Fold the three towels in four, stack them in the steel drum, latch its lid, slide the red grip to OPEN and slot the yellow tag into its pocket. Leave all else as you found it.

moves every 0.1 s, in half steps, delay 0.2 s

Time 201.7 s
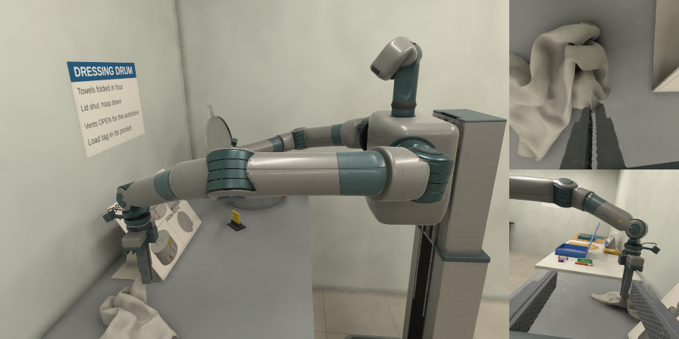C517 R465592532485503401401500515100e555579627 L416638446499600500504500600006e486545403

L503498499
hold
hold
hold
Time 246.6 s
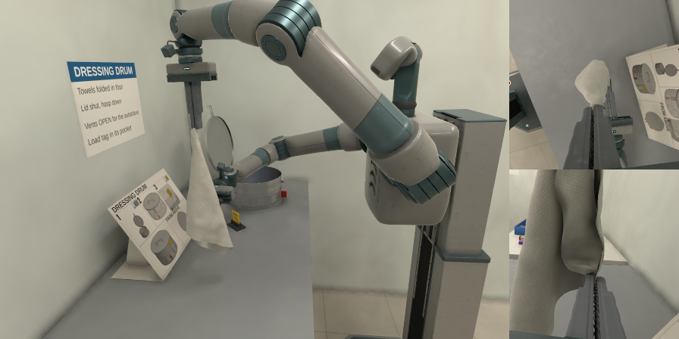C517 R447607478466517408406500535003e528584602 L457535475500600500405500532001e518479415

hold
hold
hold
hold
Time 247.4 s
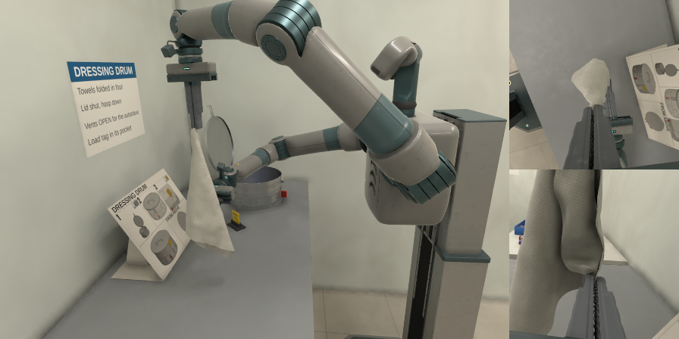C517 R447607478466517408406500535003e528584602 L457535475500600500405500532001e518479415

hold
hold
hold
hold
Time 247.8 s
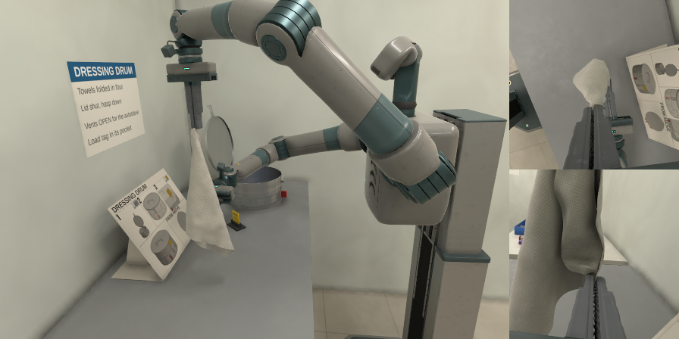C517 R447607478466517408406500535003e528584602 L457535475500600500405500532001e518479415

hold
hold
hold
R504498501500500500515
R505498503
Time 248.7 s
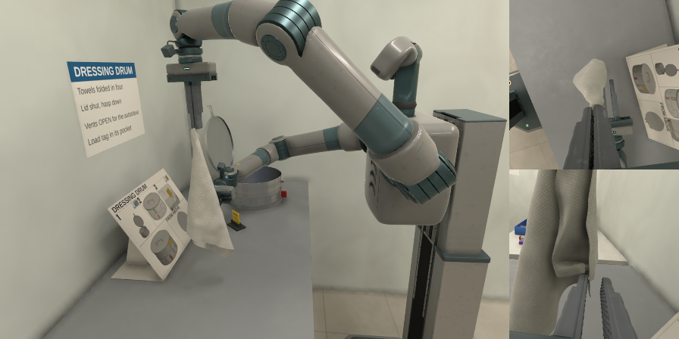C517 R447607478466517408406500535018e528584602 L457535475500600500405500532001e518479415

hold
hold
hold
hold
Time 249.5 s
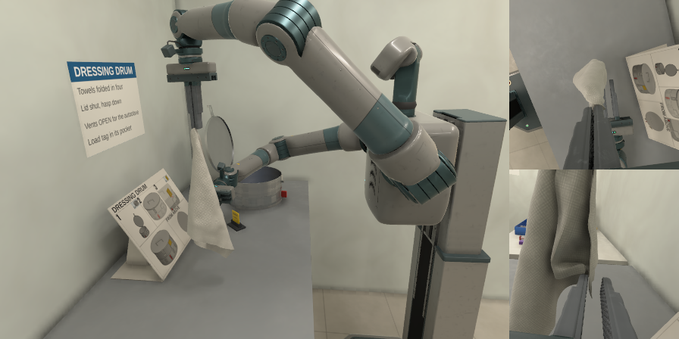C517 R447608478466517408406500535018e528584602 L457535475500600500405500532001e518479415

hold
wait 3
R503496499502500501482
hold
hold
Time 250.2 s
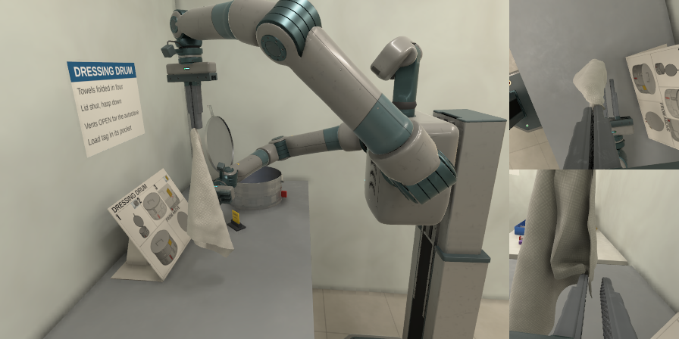C517 R447608478466517408406500535002e528584602 L457535475500600500405500532001e518479415

R503498499500500500500
hold
hold
hold
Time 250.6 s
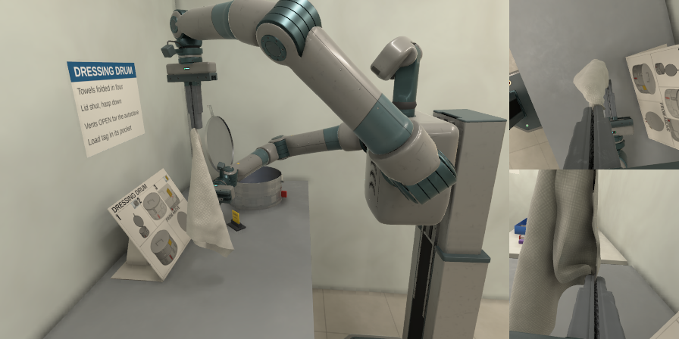C517 R447607478466518408406500535002e528583602 L457535475500600500405500532001e518479415

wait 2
R501500513506498499500 L498502496501518503500
R500500529514498497500 L494504494502536504500
R498498542521498494500e493420517 L491508492501550506500
R499498545523496494500e491414513 L491508489501554506500
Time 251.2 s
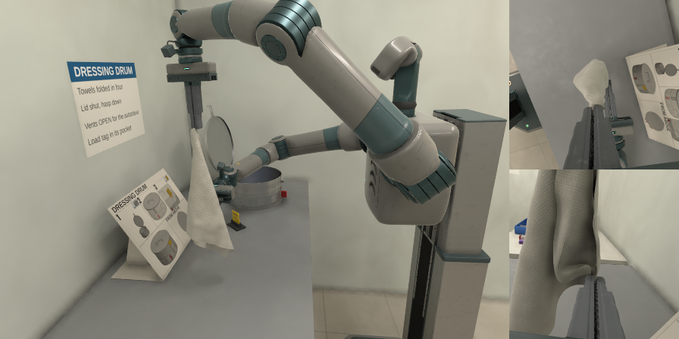C517 R447607479466519408406500534002e528581603 L456535475499600500407499536001e517480414

R499498548523496494500e496414514 L489508488501556506500
R500498550523496494500 L491508489503556507500
R500496553523496494500 L489510491503556507500
R499492555523496494500 L489512491503556507500
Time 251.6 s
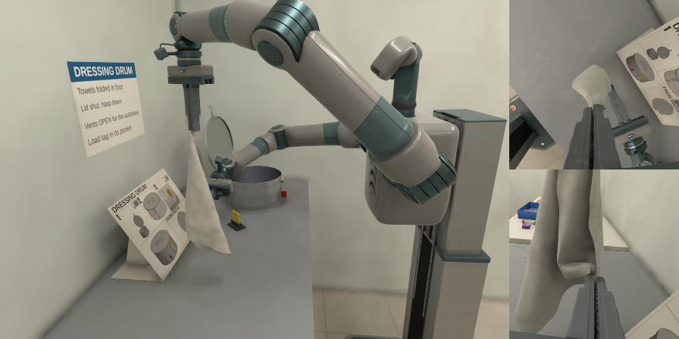C517 R446608486468530410406499533002e527570605 L455536473497600501420497560001e516481411

R501492556523496494500 L489514491501556506500e483518482
R502492559522496496500 L491516489501556506500
R503490560522496496500 L489516491501556506500
R503490557522496496500 L491516492501554506500
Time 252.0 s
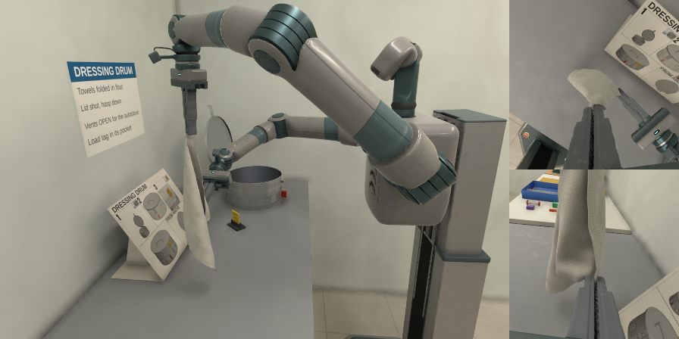C517 R446607495471542414405498531002e528557608 L452539472494600504444493582001e514484407

R502492540 L494510494501538506500
L499504494
hold
L504498498500502500500
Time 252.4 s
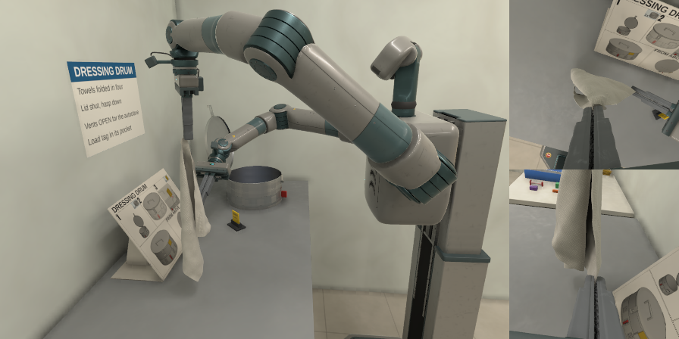C517 R446606505474553419404497528002e530548609 L450542471492599507473492596001e511487402

hold
hold
hold
hold
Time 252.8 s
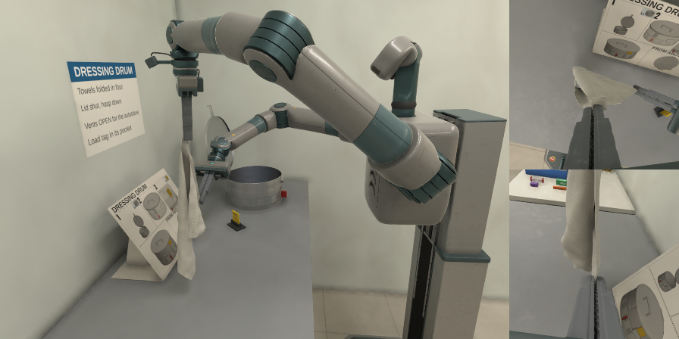C517 R446606506475553419404497528002e530547609 L450542471492599507474491596001e511487402

hold
hold
hold
hold
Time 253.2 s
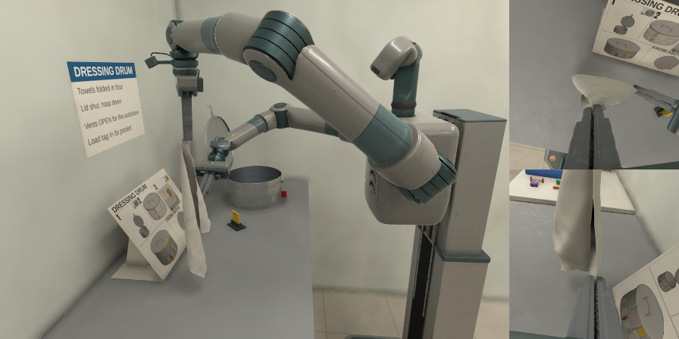C517 R446606506475553419404497528002e530547609 L450542471492599507474491596001e511487402

hold
hold
hold
hold
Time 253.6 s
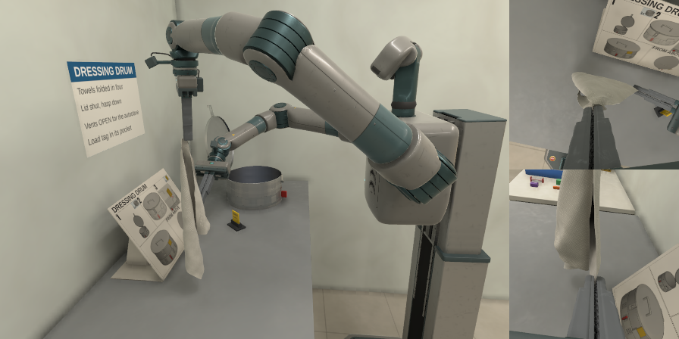C517 R446606506475553419404497528002e530547609 L450542471492599507474491596001e511487402

hold
hold
hold
hold
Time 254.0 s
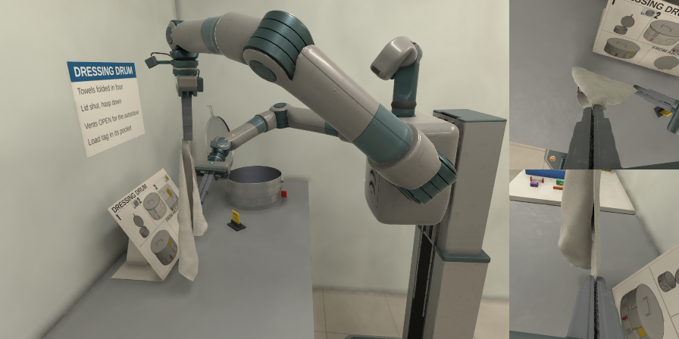C517 R446606506475553419404497528002e530547609 L450542471492599507474491596001e511487402

hold
hold
hold
hold
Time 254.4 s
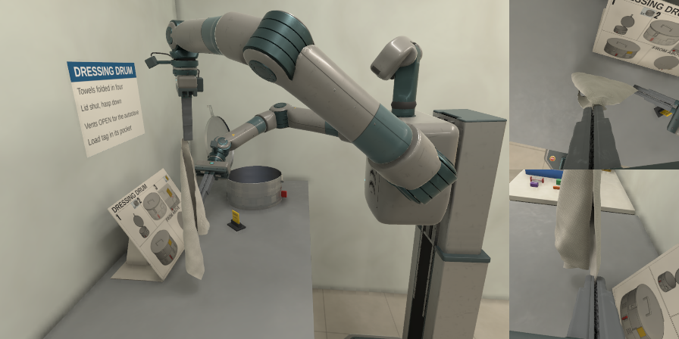C517 R446606506475553419404497528002e530547609 L450542471492599507474491596001e511487402

hold
hold
hold
hold
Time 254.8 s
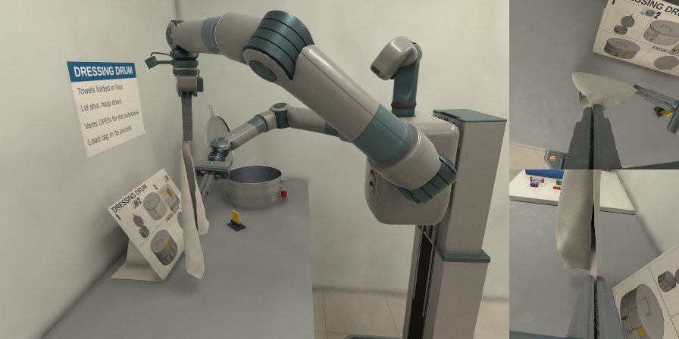C517 R446606506475553419404497528002e530547609 L450542471492599507474491596001e511487402

hold
hold
hold
hold
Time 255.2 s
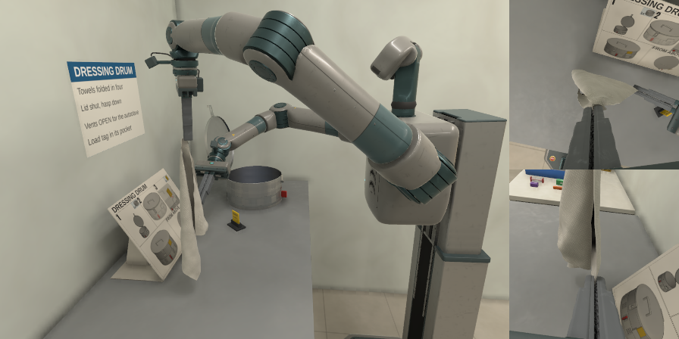C517 R446606506475553419404497528002e530547609 L450542471492599507474491596001e511487402

hold
hold
hold
hold
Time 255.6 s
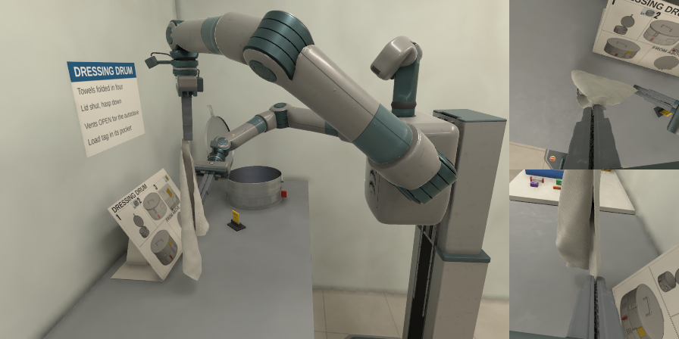C517 R446606506475553419404497528002e530547609 L450542471492599507474491596001e511487402

hold
hold
hold
hold
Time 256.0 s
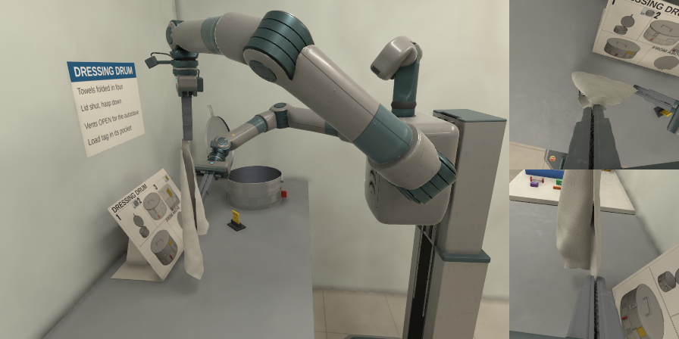C517 R446606506475553419404497528002e530547609 L450542471492599507474491596001e511487402

R506488521509500497500 L498508496501520503500
R505476542518498495500 L493516493502540504500
R506466559523496494500 L488524489501556506500
R505464564525496495500 L489524488501560506500
R508464563525496495500 L488526489501562506500
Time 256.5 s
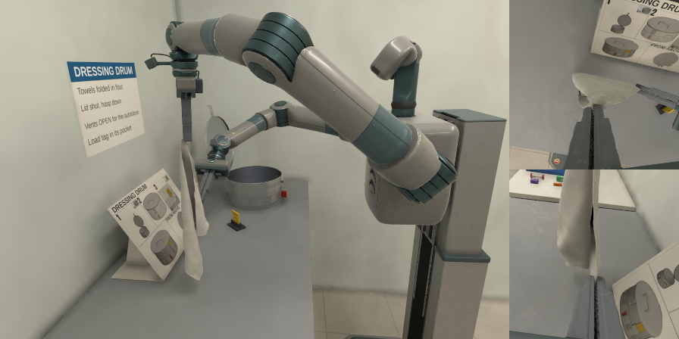C517 R447604509475557421404497528002e531544609 L450543470492599508483491598001e511489401

R508462560525496495500e506436487 L488528489503560507500
R508460556524496492500 L489528491503562507500
R507456550524496492500 L488530489502560508500
R508454546526496493500 L489530488502562508500e481534485
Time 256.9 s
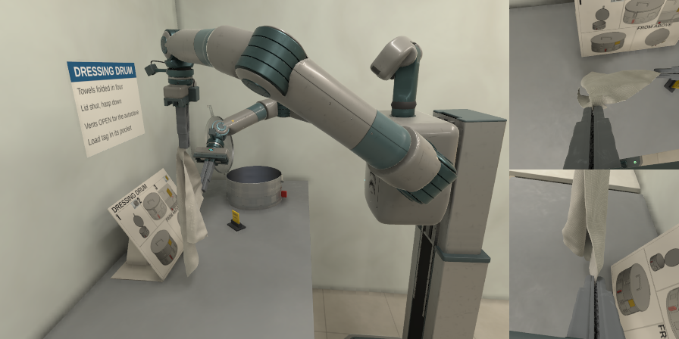C517 R447598521479569431403496525002e534531609 L447548469492599512522490597001e506496395

R505452542525496495500 L488532489502562508500
R506454538525496495500 L489532491501562506500
R505454532525496495500 L489534491501560506500
R504458527526496493500 L488534489501560506500
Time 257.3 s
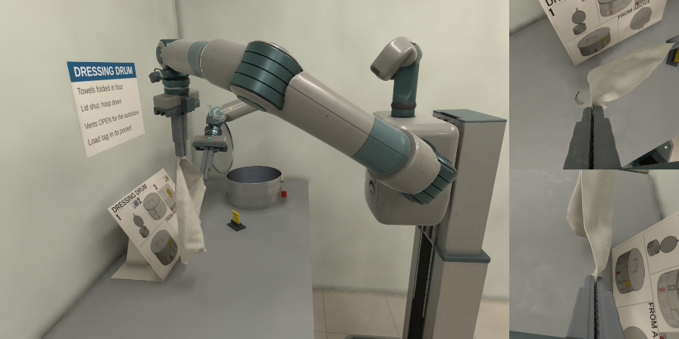C517 R448591528484579441403497523002e535521606 L445554467493599515556491583001e504502392

R503458521524496492500 L488536489503560507500
R502460516524496492500 L488536489503562507500
R502462511523496494500 L489538491503562507500
R502466508525496495500 L489538491500562507500
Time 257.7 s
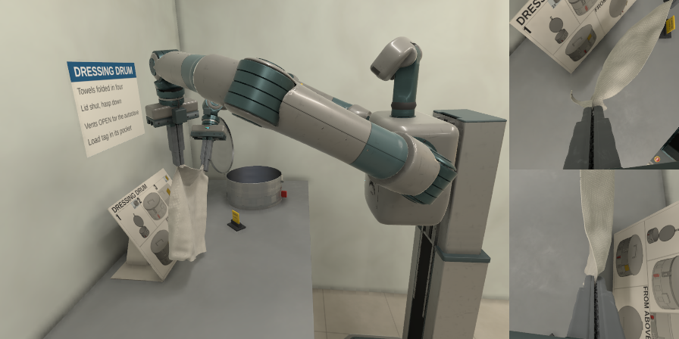C517 R448584533487586451402497520002e534515602 L443559466495598518578493562001e501507390

R501470506525496495500 L489540491500562507500
R499472502525496495500 L489540491500562507500e483534503
R498476499525496495500 L488542489501560506500e482538505
R498480496523496494500 L488540489503560507500
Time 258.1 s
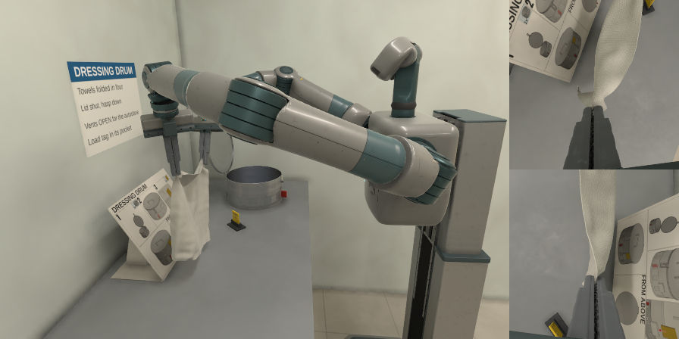C517 R448579535492592463402498518002e532508594 L440566464498598520595496530001e498514389

R498482496523496494500 L489540491503558507500
R499486494 L493528493501542506500
hold
R503496499503498499500
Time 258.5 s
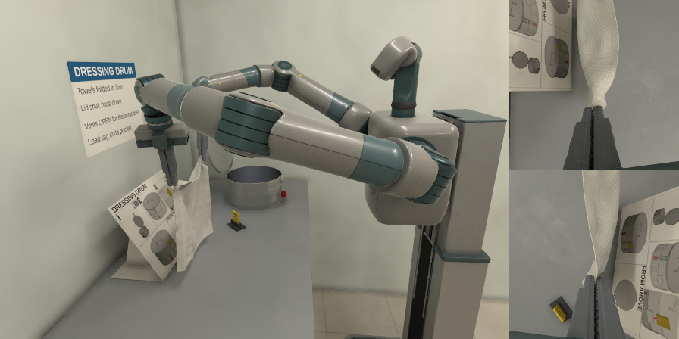C517 R448575534496597476401500516002e529503585 L438573463502598521600499496001e496519388

hold
R503498502
L503498499
hold
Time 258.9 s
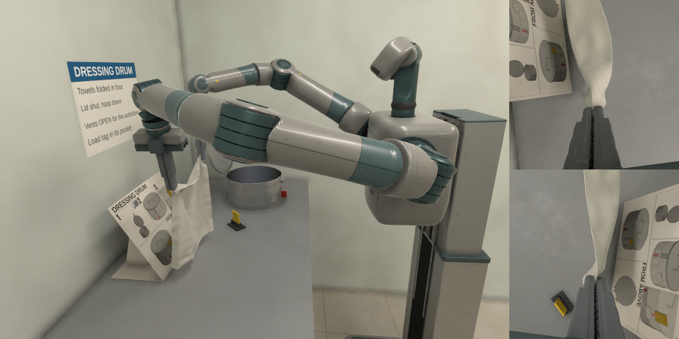C517 R447575534497598479401500514002e528503582 L437575462502598521599500486001e495521388

hold
hold
hold
hold
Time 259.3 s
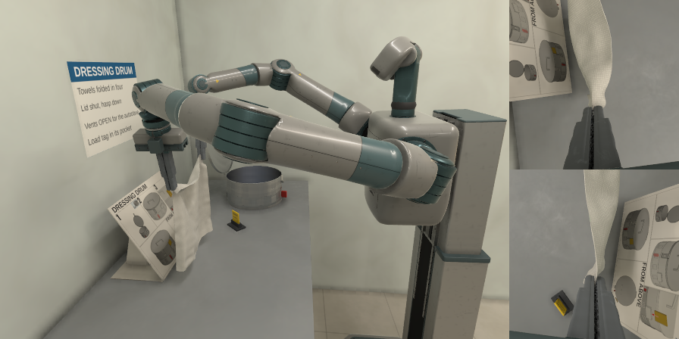C517 R447575534497598479401500514002e528503582 L437575462503598521599500486001e495521388

hold
hold
hold
hold
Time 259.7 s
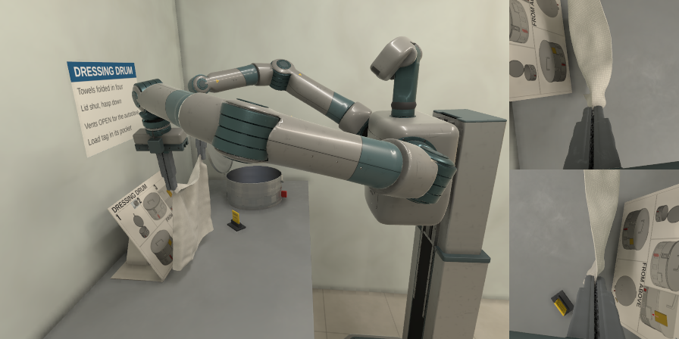C517 R447575534497598479401500514002e528503582 L437575462502598521599500486001e495521388

hold
hold
hold
hold
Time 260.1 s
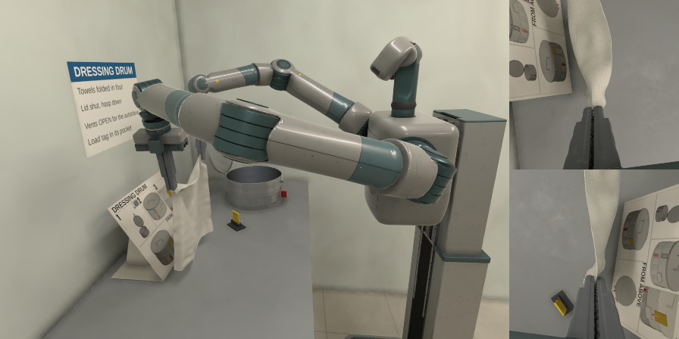C517 R447575534497598479401500514002e528503582 L437575462503598521599500486001e495521388

hold
hold
hold
hold
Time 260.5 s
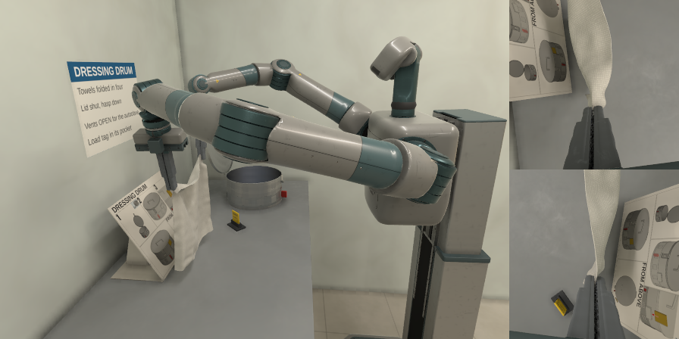C517 R447575534497598479401500514002e528503582 L437575462503598521599500486001e495521388

hold
hold
hold
hold
hold
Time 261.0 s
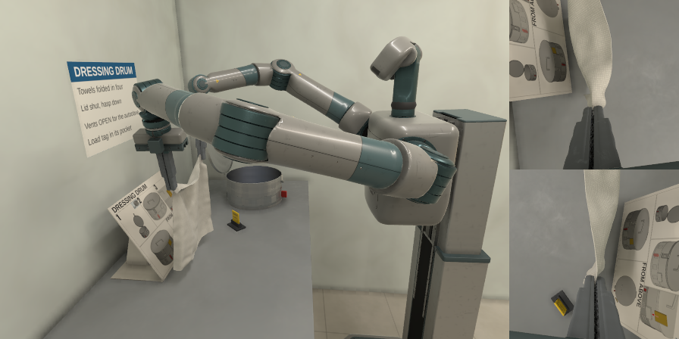C517 R447575534497598479401500514002e528503582 L437575462503598521599500486001e495521388

hold
R538524497 L538522494
R574550494 L572548486
R602570491e536516572 L600570480500502500500
R610572490e534520571 L610574480
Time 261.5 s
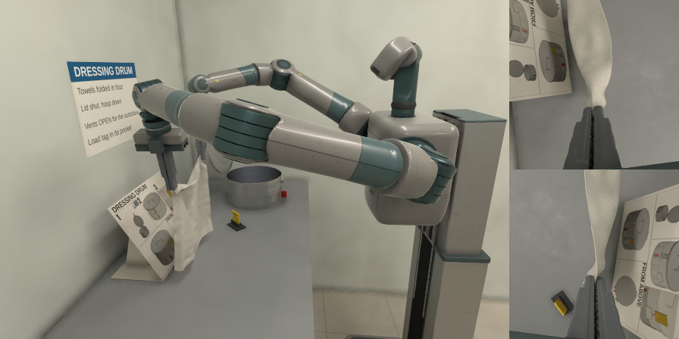C517 R448575534497598479401500514002e528502583 L438576462502598521599500486001e496521387

R609576488e528522562 L609576481
R604580488 L604580485
R600584487e518528546 L598584486e517530449
R595584487e512538544 L595584487e516530455
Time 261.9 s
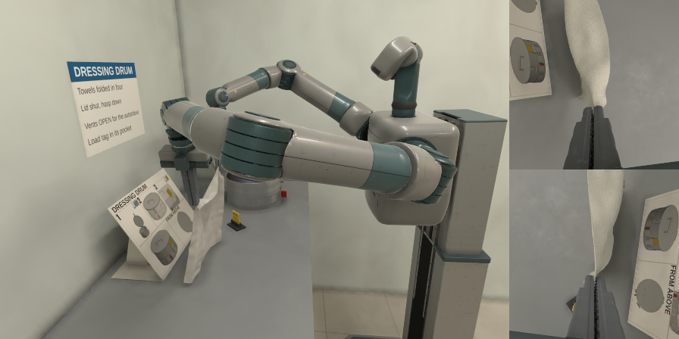C517 R467589532496598480401499514002e537504597 L457590459502598521599501485001e501527371

R593584487e507538536 L593584487
R588582487e501546534 L590582488
R585582487e498552532 L587584488
R584584489e494554527 L584584489
